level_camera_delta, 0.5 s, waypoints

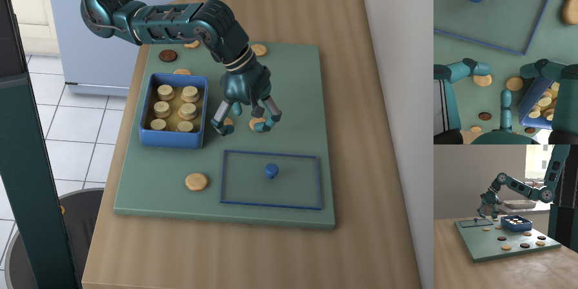R 85 851 881, 0 100 0, -95 0 31, 48, tips 0 -34 140, 27 16 136, -27 16 137. Base. Camera 1829, 3 72 70, 100 -4 0

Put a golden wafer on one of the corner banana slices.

R540530550500486500501t500501497i501500500m499501500 B500500500
